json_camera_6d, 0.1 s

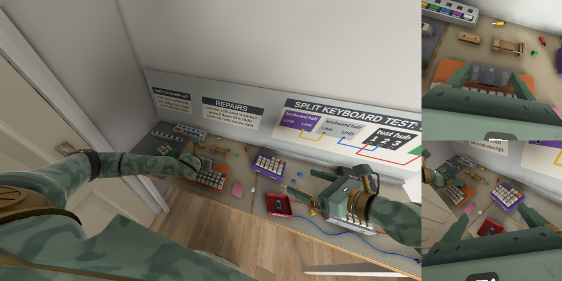R 301 133 456, -42 -12 90, 86 -37 35, 110. L -26 88 668, 25 1 97, 93 26 -24, 87. Base. Head 21 47. Camera 598, 0 -68 -73
{"right": {"position": [0.301, 0.133, 0.456], "rotation": [-0.294, -0.919, -0.261, 0.860, -0.374, 0.348], "gripper": 0.110}, "left": {"position": [-0.026, 0.088, 0.668], "rotation": [0.253, -0.966, -0.060, 0.935, 0.260, -0.243], "gripper": 0.087}, "base": [0.000, 0.000, 0.000], "head": [0.363, 0.821]}

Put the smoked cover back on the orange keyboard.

{"right": {"position": [0.301, 0.133, 0.456], "rotation": [-0.294, -0.920, -0.260, 0.860, -0.374, 0.348], "gripper": 0.110}, "left": {"position": [-0.026, 0.086, 0.666], "rotation": [0.253, -0.966, -0.060, 0.934, 0.260, -0.244], "gripper": 0.081}, "base": [0.000, 0.000, 0.000], "head": [0.362, 0.821]}
